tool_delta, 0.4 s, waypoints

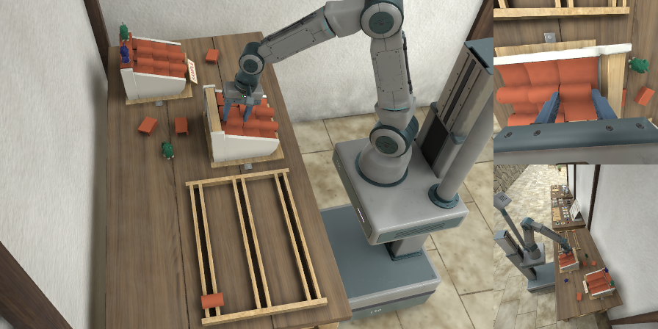R -30 1042 1009, -24 97 -4, -96 -24 -17, 53. Base. Camera 1169, 0 79 62, 100 -1 0

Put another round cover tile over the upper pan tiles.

R500500500499500499515 B500500500
